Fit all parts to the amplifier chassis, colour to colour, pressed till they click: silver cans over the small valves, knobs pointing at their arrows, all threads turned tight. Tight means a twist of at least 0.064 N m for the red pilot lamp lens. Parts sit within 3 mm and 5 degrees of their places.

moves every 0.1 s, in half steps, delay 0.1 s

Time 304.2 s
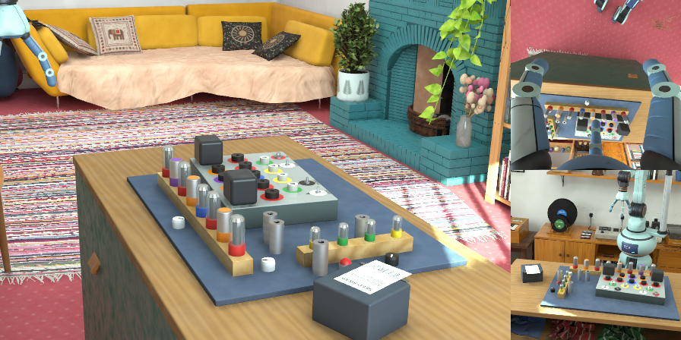C518 R383581616500600501505500600142t500418647i571541647m429541647e298499617

hold
R500492500
R503480500e500480500
R503472500e500466500
R504476499e500466500
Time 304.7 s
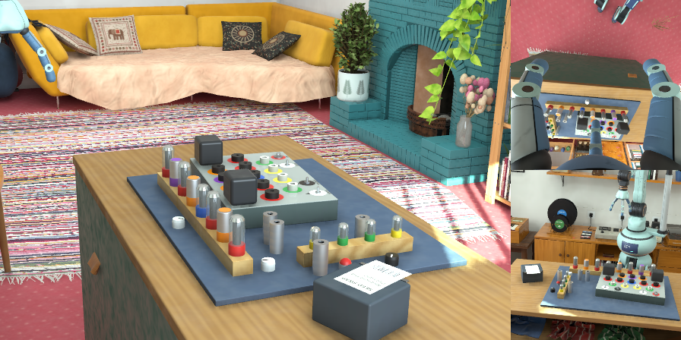C518 R383577616500600500505499600142t500418647i571541647m429541647e298498617

R502498499
hold
R491502502
hold
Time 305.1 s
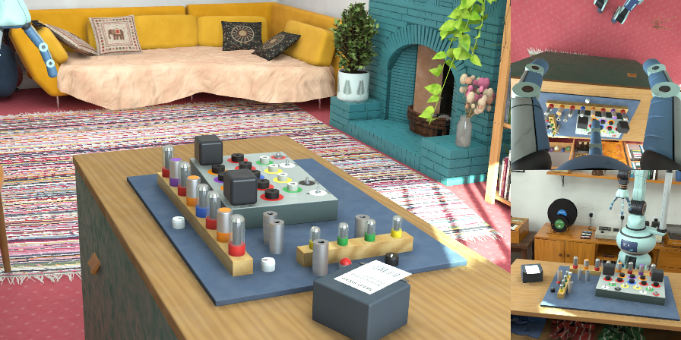C518 R383576616499600501505499600142t500418647i571541647m429541647e298494617

hold
hold
B505497503
B512491509
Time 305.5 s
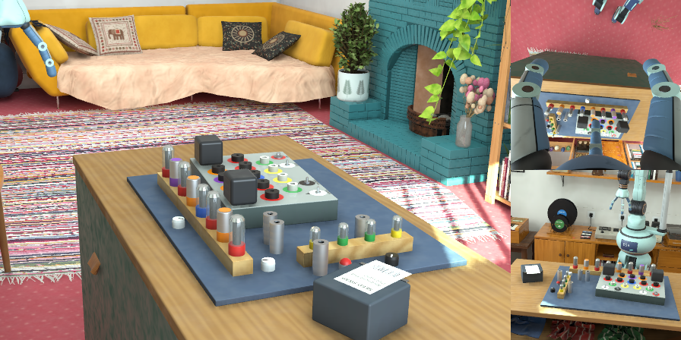C518 R383576616500600500505500600142t500418647i571541647m429541647e298494617

B520485515
B528480521
B535476526
B541472530
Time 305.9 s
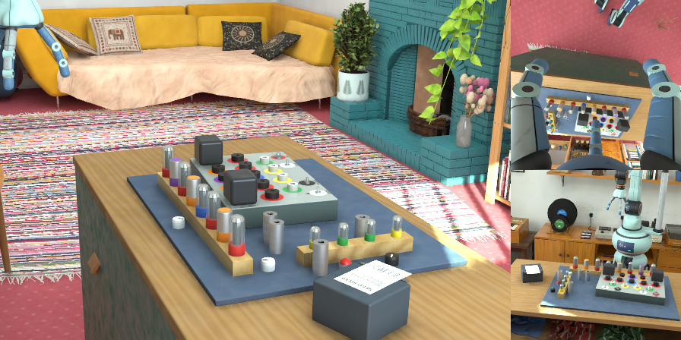C518 R393576613500600500500500600142t500418647i571541647m429541647e305494611

R502500499 B545469534
B547468535
B549467536
B548468535
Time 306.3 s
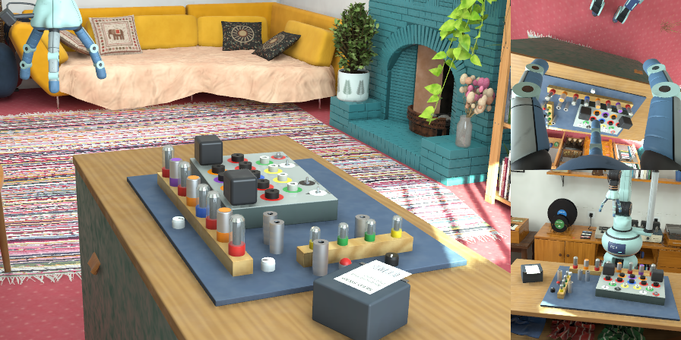C518 R412576609500600500490500599142t500418647i571541647m429541647e325494598

B547468535
B543471532
B538474528
B532478524
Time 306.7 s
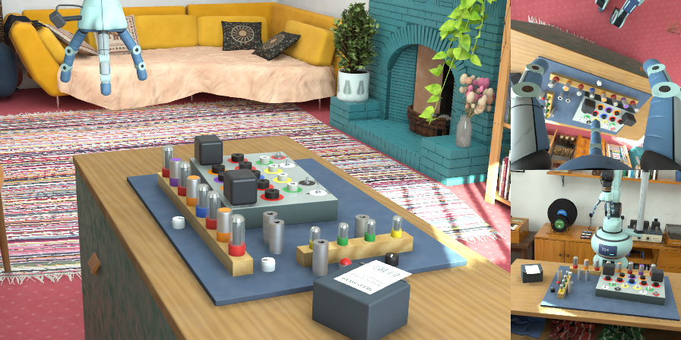C518 R433576606499600500479499598142t500418647i571541647m429541647e347494587

B524483519
B516489513
B508494506
hold
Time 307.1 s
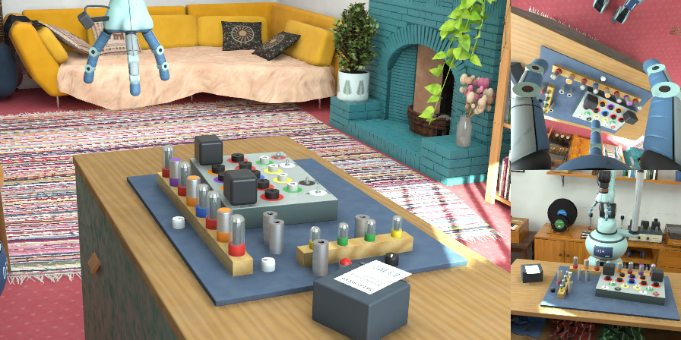C518 R443576606499600500474499597142t500418647i571541647m429541647e360494582

B500500500
B501499501
B503498502
B504498503
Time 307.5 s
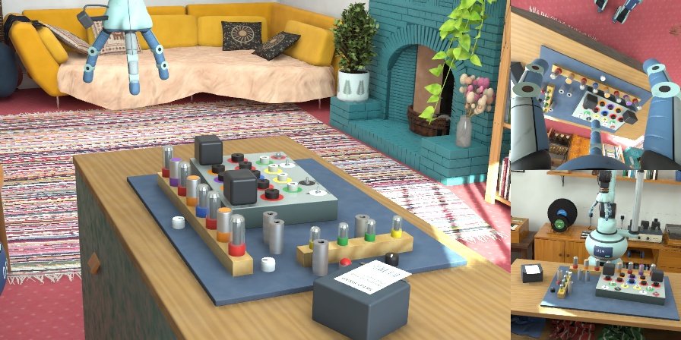C518 R442576607500600500474500597142t500418647i571541647m429541647e361494581

B504497503
B504496503
B505496504
B506496505
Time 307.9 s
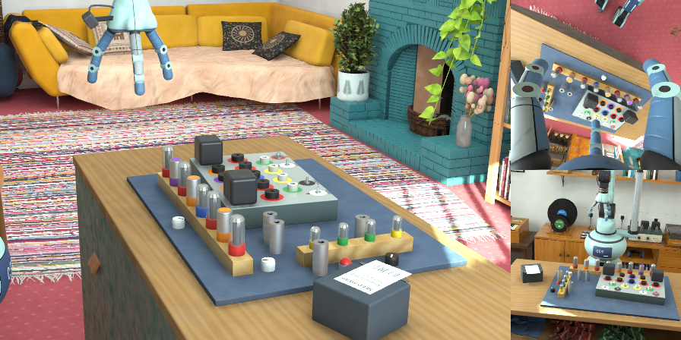C518 R444576606499600500473500596142t500418647i571541647m429541647e362494580

B507496505
B507495505
B507495505
B507495505
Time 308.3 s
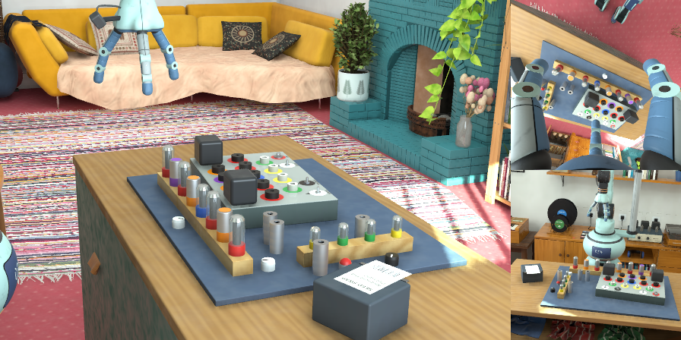C518 R447576607499600500472500596142t500418647i571541647m429541647e366494579

B507494506
B508494506
B509494506
B509494507
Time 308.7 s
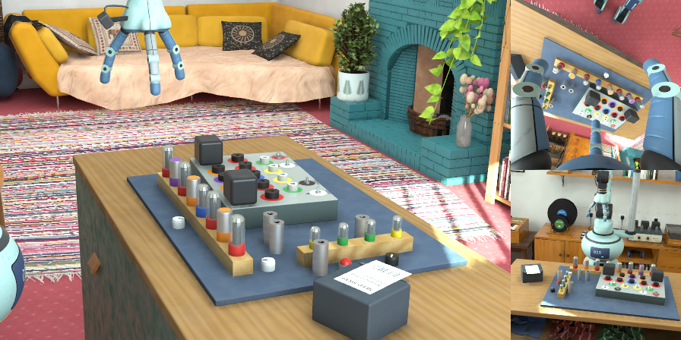C518 R451576607499600500470500595142t500418647i571541647m429541647e370494578

B508494507
B508494507
B509494506
B509494506
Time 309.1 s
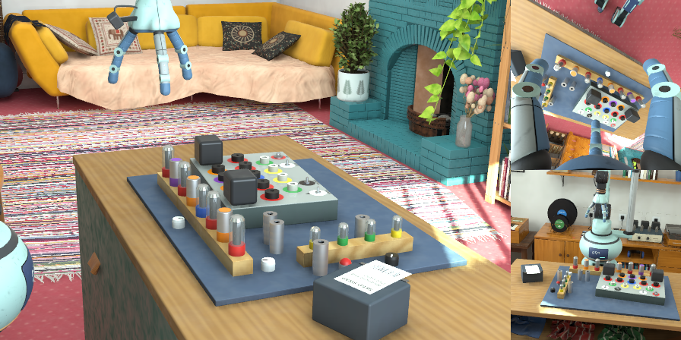C518 R454576607499600500468500595142t500418647i571541647m429541647e374494577

B508494506
B508494506
B508494506
B507494506
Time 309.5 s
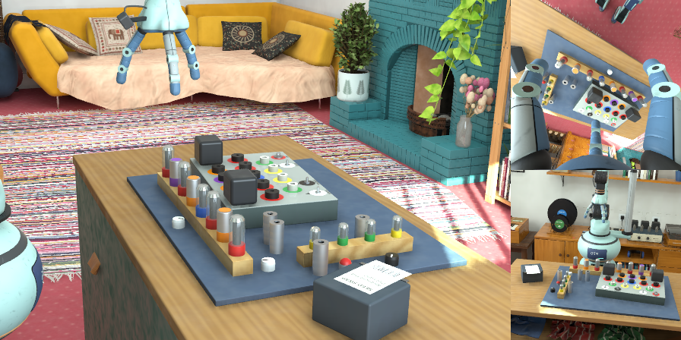C518 R458576607499600500466500594142t500418647i571541647m429541647e378494575

B507495505
B506496505
B506496504
B505496504
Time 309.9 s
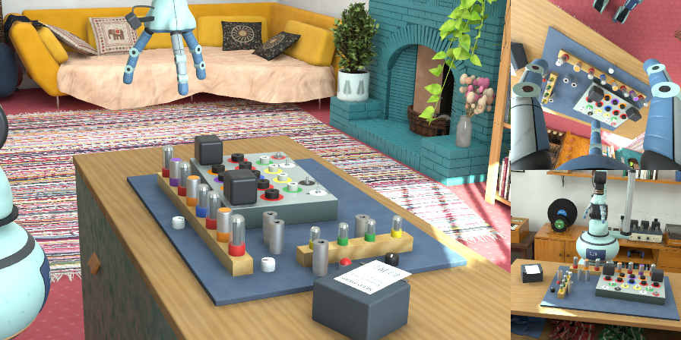C518 R461576607499600500465499594142t500418647i571541647m429541647e382494574

B505496504
B504497503
B503498502
B503498502
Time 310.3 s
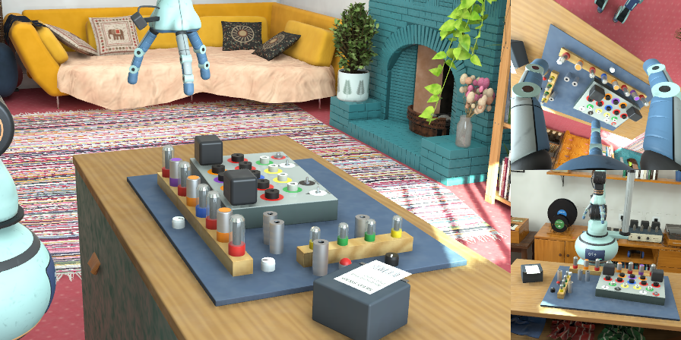C518 R463576607499600500464499593142t500418647i571541647m429541647e385494573

hold
B501499501
hold
hold
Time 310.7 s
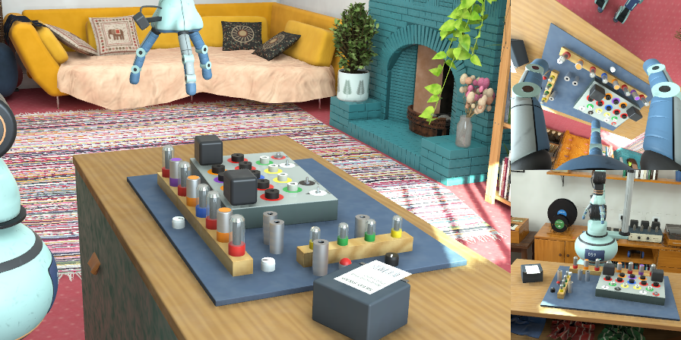C518 R464576607499600500463499593142t500418647i571541647m429541647e386494573

hold
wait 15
R509506498t500512500i490494500m510494500
R519514498500498500500
R526522498500496500500t500510499i491495499m509495499
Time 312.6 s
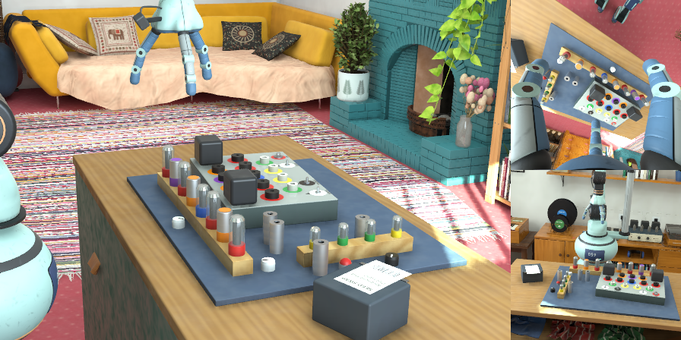C518 R465577607499600500463499593141t500421647i568539647m432539647e386494573

R528528497500494500500t500507499i491495499m509495499
R530536497500490500500t500506500i490495500m510495500
R535542496499488498500t500505500i490494500m510494500
R538546497499486498500t500506500i489494500m511494500
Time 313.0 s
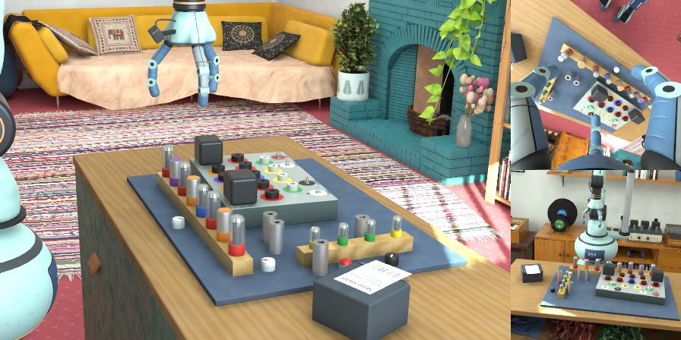C518 R471583607499600500459499591112t500435646i555532647m445532647e393495576

R538548497500486500500t500507500i490494500m510494500
R535550496502486499500t500508500i490494500m510494500
R532552496500486497500t500509500i490494500m510494500
R528554497499486498500t500509500i490494500m510494500
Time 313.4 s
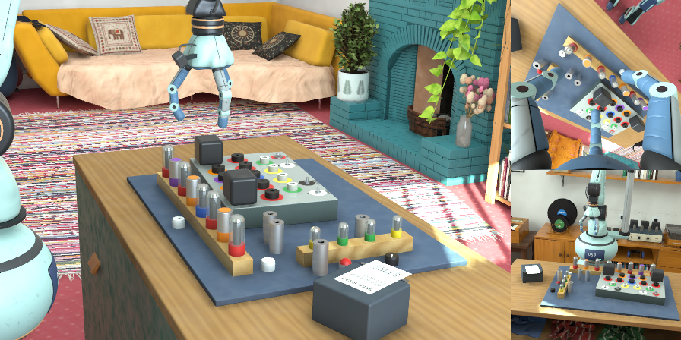C518 R479594606499600500449499586087t500443647i542525647m458525647e403497579

R525556496500486500500t500509500i490494500m510494500
R523558498500486500500t500511500i495497500m505497500
R519558498499486498500t500512500i496497500m504497500
R512560499500486497500t500512500i496498500m504498500
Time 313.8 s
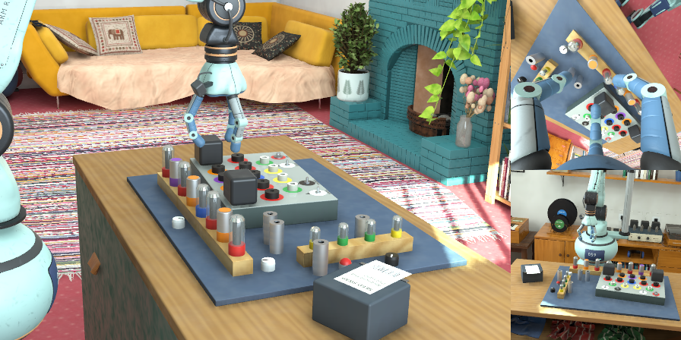C518 R484606605499600500440499580063t500455647i531518647m469518647e412500582

R507560500502486499500t500503500i494497499m506497499
R504556499500488500500t500514496i479488492m521488492
R503556500500488500500t500505499i494497498m506497498
R500552500499490498500t500515496i486492494m514492494
